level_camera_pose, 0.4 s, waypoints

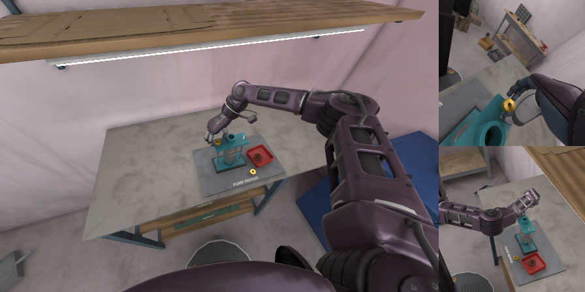R -7 433 365, -1 100 0, -91 -1 -42, 31, tips 13 18 105, 20 61 105, 5 61 106, -8 34 56, -18 33 50. Base. Head -7 52. Camera 1525, 0 78 62, 100 0 0
R498608341499600500409499458031t500500500i500500500m500500500r500500500l500500500 B500500500 E500500

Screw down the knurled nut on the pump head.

R498608342499600500409499458020t500506500i500495500m500494500 E502500
